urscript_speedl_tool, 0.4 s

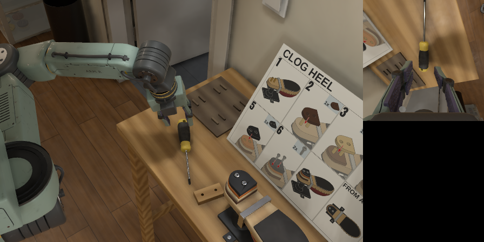R -9 788 700, 20 95 23, -97 22 -7, 46. Base. Camera 1691, 0 75 66, 100 0 0

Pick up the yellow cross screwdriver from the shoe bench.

speedl(in_tool([-0.008, 0.001, 0.013, -0.05, 0.16, 0.00]), a=5)
rq_move(157)
set_base([0.000, 0.000, 0.000])
